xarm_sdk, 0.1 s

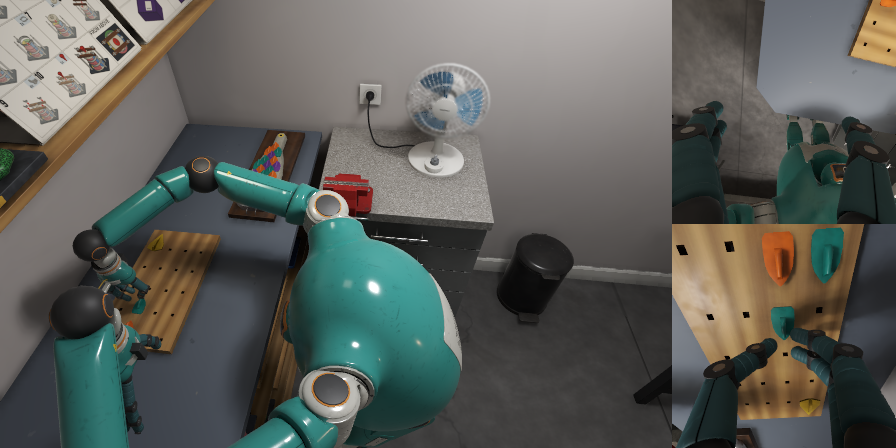R 599 -145 70, 0 -11 -99, 99 -16 1, 14, tips 0 -16 146, 12 15 147, -12 15 147. L 400 189 282, 0 0 -100, 0 -100 0, 126, tips 0 75 145, 12 -74 147, -12 -74 147. Base. Camera 53 495 1002, 0 -69 -73, -100 2 -2
right.set_servo_cartesian([599.4, -144.6, 69.8, 179.3, 6.2, 80.8])
right.set_gripper_position(95)
right.move_thumb(0.0, -16.2, 145.6)
right.move_index(11.5, 15.1, 146.8)
right.move_middle(-11.5, 15.0, 146.8)
left.set_servo_cartesian([399.9, 189.0, 282.4, 179.9, 0.0, -0.1])
left.set_gripper_position(850)
left.move_thumb(0.0, 75.1, 145.4)
left.move_index(11.5, -74.0, 146.6)
left.move_middle(-11.5, -74.0, 146.6)
base.move(0.0, 0.0, 0.0)

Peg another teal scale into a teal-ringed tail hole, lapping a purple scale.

right.set_servo_cartesian([599.4, -144.6, 65.8, 179.3, 6.2, 80.8])
right.set_gripper_position(98)
right.move_thumb(0.0, -16.6, 145.9)
right.move_index(11.5, 14.8, 146.9)
right.move_middle(-11.5, 15.2, 146.7)
